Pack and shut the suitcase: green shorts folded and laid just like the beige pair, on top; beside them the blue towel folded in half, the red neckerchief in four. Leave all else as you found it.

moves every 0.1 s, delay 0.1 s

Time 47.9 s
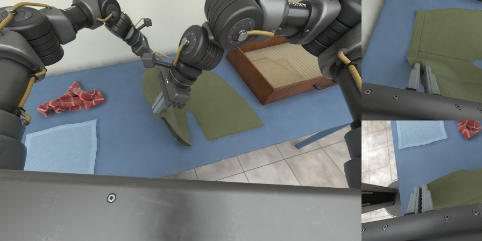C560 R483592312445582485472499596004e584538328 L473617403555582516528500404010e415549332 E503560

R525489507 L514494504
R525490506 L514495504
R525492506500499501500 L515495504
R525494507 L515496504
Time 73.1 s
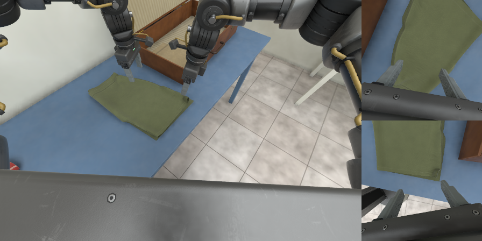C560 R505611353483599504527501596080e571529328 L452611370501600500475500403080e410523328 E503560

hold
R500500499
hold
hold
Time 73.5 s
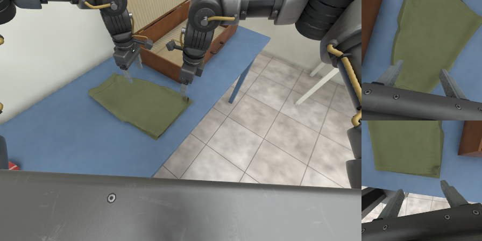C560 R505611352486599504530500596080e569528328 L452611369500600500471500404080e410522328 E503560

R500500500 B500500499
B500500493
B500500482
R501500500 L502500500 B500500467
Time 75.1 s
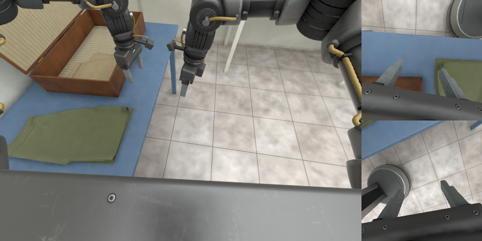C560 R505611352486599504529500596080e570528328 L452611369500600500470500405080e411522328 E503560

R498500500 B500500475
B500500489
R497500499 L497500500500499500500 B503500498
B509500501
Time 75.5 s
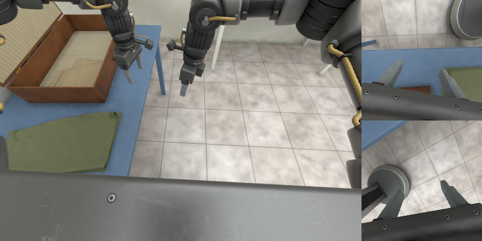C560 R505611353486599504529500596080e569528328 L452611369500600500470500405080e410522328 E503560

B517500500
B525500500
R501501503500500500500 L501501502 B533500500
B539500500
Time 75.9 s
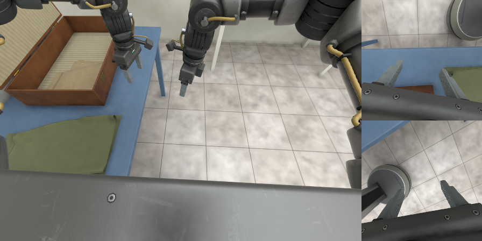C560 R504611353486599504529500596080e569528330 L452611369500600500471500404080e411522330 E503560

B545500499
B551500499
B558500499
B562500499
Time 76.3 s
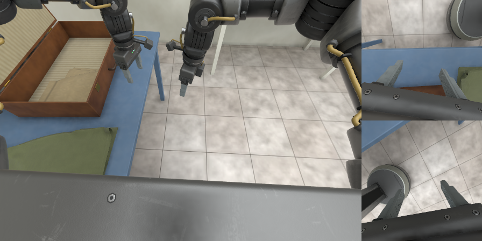C560 R505611353486599505529500596080e569528328 L452611369500600500471500404080e411522328 E503560

B566500499
B569500499
B571500499
B573500498
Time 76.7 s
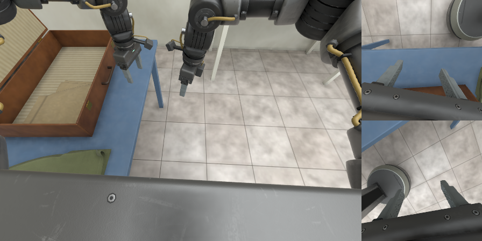C560 R504611353486599504529500596080e569528331 L452611369500600500471500404080e411522331 E503560

B574500498
B574500498
B573500499
B574500499
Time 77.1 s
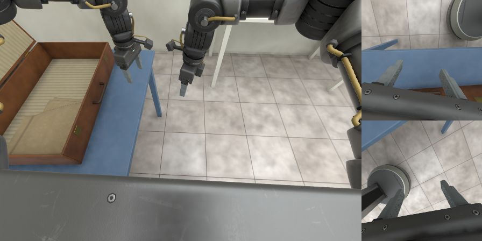C560 R504611352486599504529500596080e569528332 L451611369500600500471500404080e411522331 E503560

B570500499
B569500499
B564500499
B560500499
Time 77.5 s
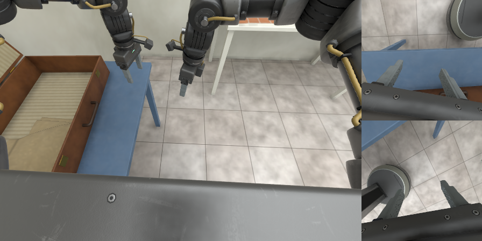C560 R504611352486599504529500596080e569528328 L452611369500600500471500404080e411522327 E503560

B555500499
B548500499
B542500499
B535500499
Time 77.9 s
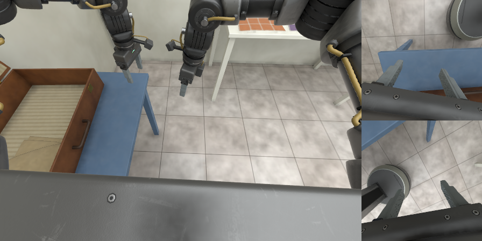C560 R504611352486599504529500596080e569528327 L451611369500600500471499404080e411522327 E503560

B528500499
B521500500
B514500500
hold
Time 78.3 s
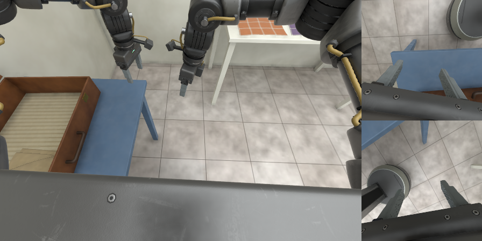C560 R504611352486599504529500596080e569528327 L452611369500600500471499404080e411522327 E503560

B502500503
B500500508
B500500515
B499500521
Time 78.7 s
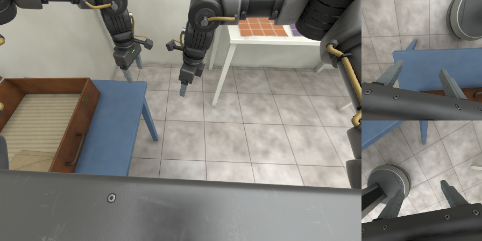C560 R504611353486599504529500596080e569528328 L451611369500600500471500404080e410522328 E503560

B500500528
L499500499 B500500534
R499500499 B500500539
L499500500 B500500544
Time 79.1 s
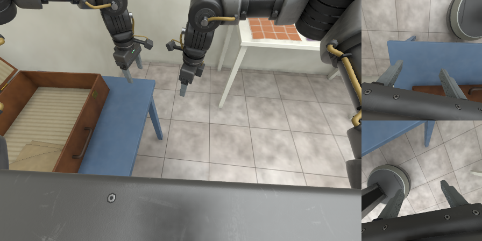C560 R504611353486599504529500596080e567528329 L451611369500600500471500404080e409522326 E503560

L499500500 B500500550
B500500556
B500500560
L499499499 B500500565
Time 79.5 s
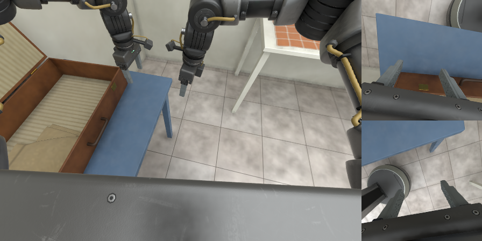C560 R504611352486599504529500596080e567528329 L451611369500600500471500404080e408522325 E503560

R499499500 B500500569
B500500574
B500500578
B500500581
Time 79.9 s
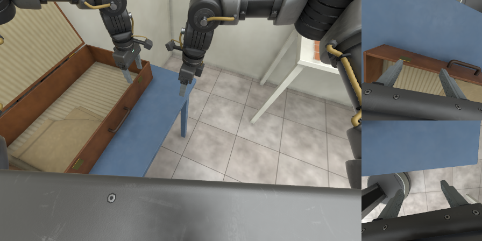C560 R504611353486599504529500596080e565528330 L451611369500600500471500404080e407522325 E503560

L499500499 B500500583
R500500499 B500500584
R500500499500499500500 B500500587
B500500588
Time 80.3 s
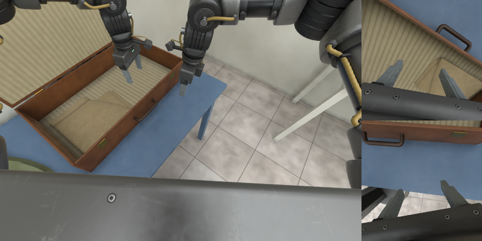C560 R504611352486599504529500596080e565528330 L451611369500600500471500404080e407522324 E503560

B500500590
B500500591
B500500591
B500500590
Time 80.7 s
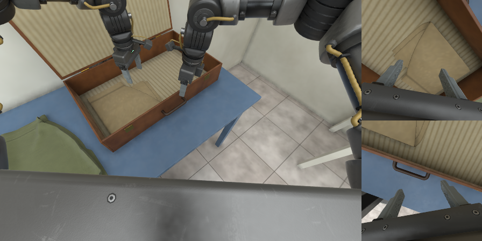C560 R504611352486599504529500596080e565528330 L451611369500600500471500404080e406522324 E503560

B500500590
B500500588
B499500586
B500500583
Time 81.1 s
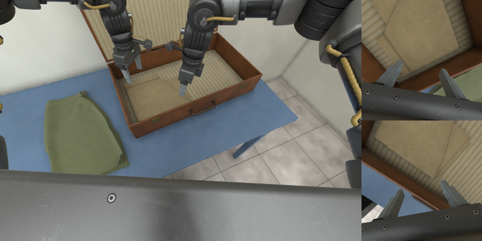C560 R504611352486599504529500596080e566528330 L451611369500600500471500404080e407522324 E503560

B500500583
B500500580
B500500575
B500500572
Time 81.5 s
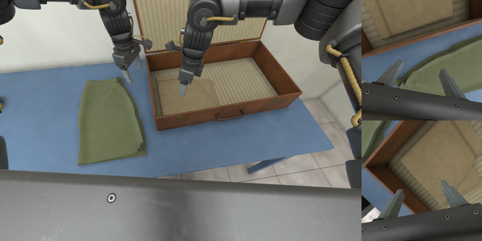C560 R504611352486599504529500596080e566528329 L451611369500600500471500404080e407522325 E503560

L501499500 B500500568
B500500563
B500500558
R501500500 L501500500 B500500553
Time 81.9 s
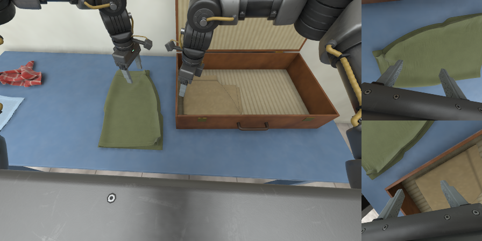C560 R504611352486599504529500596080e569528328 L451611369500600500471500404080e410522327 E503560

B500500548
B500500543
B500500536
R501500500500501500500 B500500530
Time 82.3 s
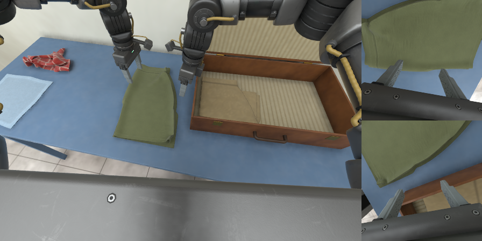C560 R504611353486599504529500596080e568528329 L451611369500600500471500404080e409522326 E503560

L501500500 B500500524
B500500518
R502499499 L502500500 B500500511
hold
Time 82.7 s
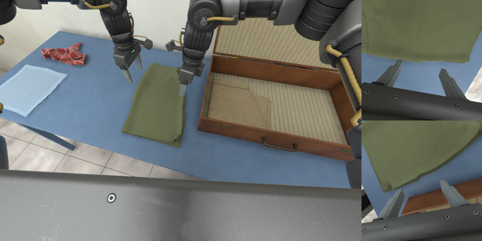C560 R504611353487599504529500596080e569528328 L451611369500600500471500404080e410522327 E503560

R501500500
L501499500
R500500500
hold
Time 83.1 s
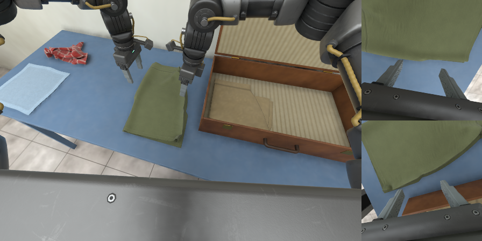C560 R504611353486599504529500596080e569528328 L452611369500600500471500404080e410522328 E503560

hold
hold
R499505501 L500504500
R498510501500500499500 L499510501
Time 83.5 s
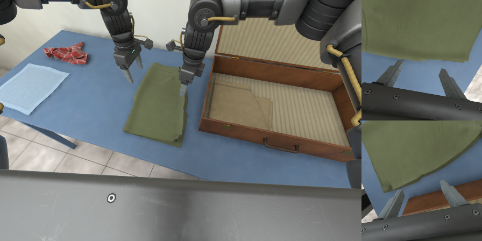C560 R504611353486599504529500596080e569529328 L452611369500600500471500404080e411523328 E503560

R496518502 L498518502
R495522504499500498500 L498523502
R494528505499500498500 L498528502
R493531505499500498500 L498531503
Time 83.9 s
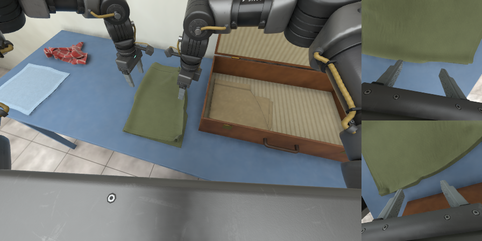C560 R503620354489599503529500596080e564534329 L451620370500600500471500404080e411529329 E503560

R493533504500499498500 L498533503
R492533505500499498500 L498533503
R492533505500500498500 L498533502
R492533505499500498500 L498533502
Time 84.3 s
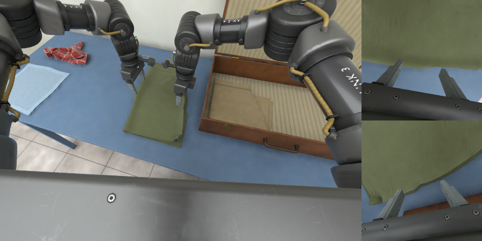C560 R499634356492600502529500596080e557544329 L450634371500600500471500404080e412538331 E503560

R494530504500500498500 L498530502
R495525504500500498500 L498525503e505515502
R496519503 L499519502e503511502
R497513502500500499500 L499513501501499500500e501507501
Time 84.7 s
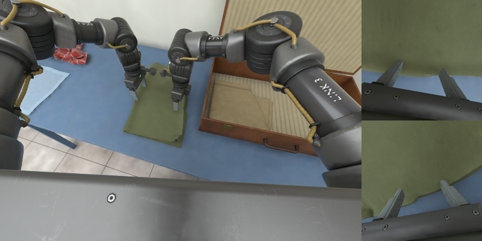C560 R497644357494600501529500596080e551550328 L449644372500600499471499404080e413544332 E503560

R499507500 L500507500
R499502500
hold
hold
hold
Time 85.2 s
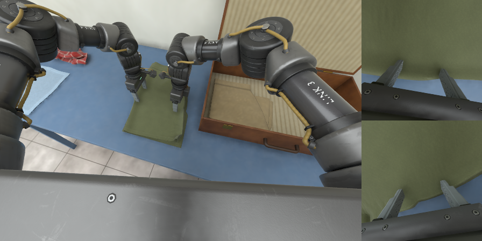C560 R497647358495600501529500596080e548553328 L449646372500600500472500404080e414546332 E503560

R500501500 L500502500
R500503500 L500503500
R500504500 L500504499
R500504500 L500503500
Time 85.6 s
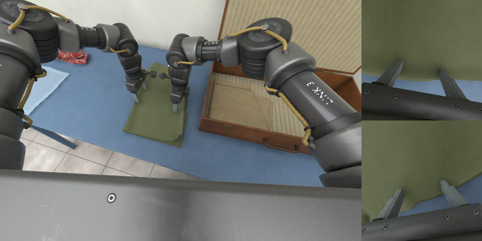C560 R497647358495600501529500596080e548553328 L449648372500600500472500404080e414547332 E503560

R500503500 L500504500
R500503500 L500504500
R500503500 L500504500
R500504500 L500503500
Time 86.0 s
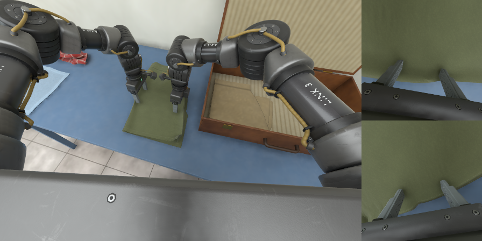C560 R497649358495600501529500596080e548554328 L449649372500600500472500404080e414548332 E503560

R500504500 L500503500
R500503500 L500504500
R500503500 L500504500
R500503500500500500493 L500504499500500500493
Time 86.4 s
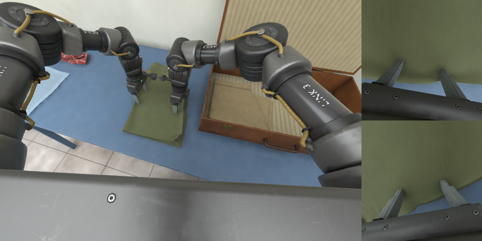C560 R496650358495600502529500596080e547555328 L449650372500600500472500404080e415549332 E503560

R500503500 L499504499
R500503500500500500493 L499504500500500500492
R500503500500500500497
R500503500
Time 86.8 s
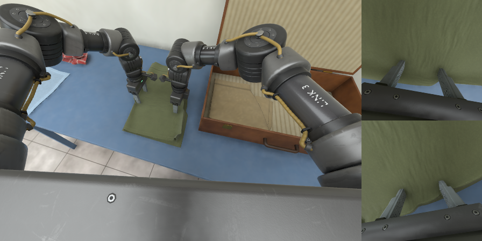C560 R496651358495600502528500596070e547556328 L449651372500600500472500404072e415549333 E503560

hold
R500503500500500500494 L499504501500500500492
R500504500
L500504500
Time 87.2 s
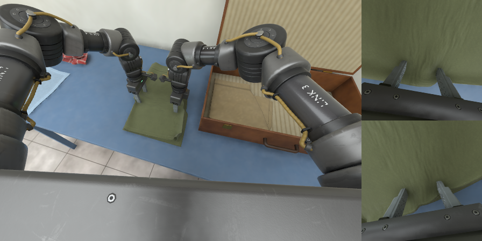C560 R496651358495600502528500596065e547556328 L449651372500600500472500404065e415549333 E503560

R500503501499500500497
R500504501499500500492 L499504500500500500492
hold
R500504500500500500497 L499504500500500500497
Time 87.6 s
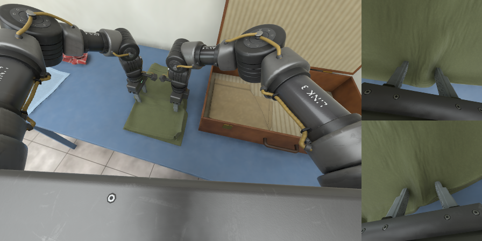C560 R496651358495600501528500596057e547556328 L449651372500600500472500404057e415549333 E503560

hold
R500503500500500500494 L499504501500500500493
R501504500
R501504500499500500497
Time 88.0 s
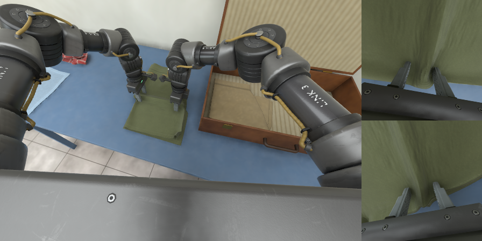C560 R496651358495600502528500596049e547556328 L449651372500600501472500404048e415549333 E503560

hold
R500504500500500499494 L499504500499500500492
hold
R500504500500500500497 L499504500500500500500
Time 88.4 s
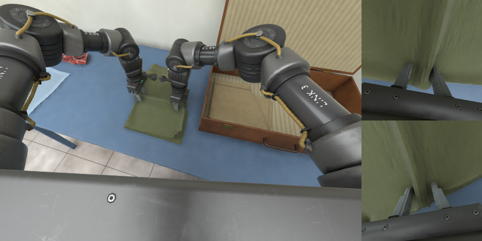C560 R496651358495600502528499596041e546556328 L449651372500600500472500404041e415549333 E503560

hold
R501504501499500500494 L500505501500500500491
hold
R501505500500500500497 L499504500
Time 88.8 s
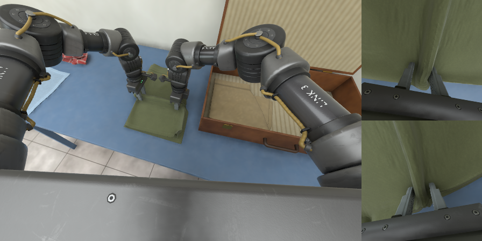C560 R496651358495600502528500596033e546556328 L449651373500600500472500404032e415550333 E503560

hold
R500504500500500500493 L499505500500500500492
hold
hold
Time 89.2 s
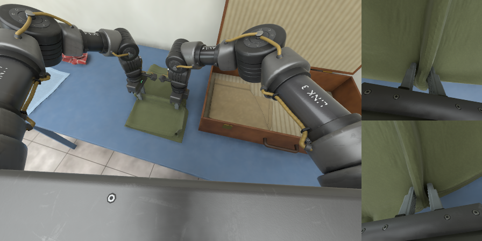C560 R496651358495600502528499596025e547556328 L449651372500600501472501404025e414550333 E503560

L499504501
R501504501499500500492 L499504500499500500490
hold
R501504500500500500497 L499505500
R501504500
